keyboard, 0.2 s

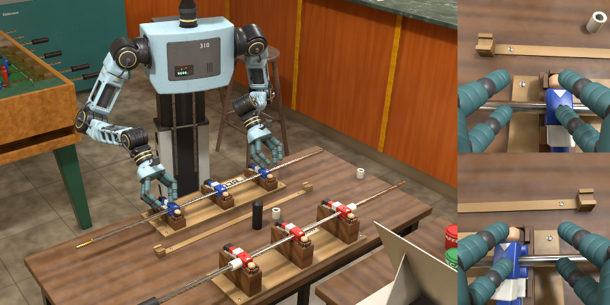R -197 981 1493, 45 69 -56, -80 4 -59, 40, tips 19 -28 131, 19 28 131, -19 29 131, -19 -27 131. L 150 984 1753, 42 71 -57, -79 -3 -61, 40, tips 19 28 131, 19 -28 131, -19 -28 131, -19 29 132. Base. Camera 1922, 0 48 88, 100 0 0

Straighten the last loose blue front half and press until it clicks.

R> r14 ring 0 -1 -1 L> d5 r19 s8 x1
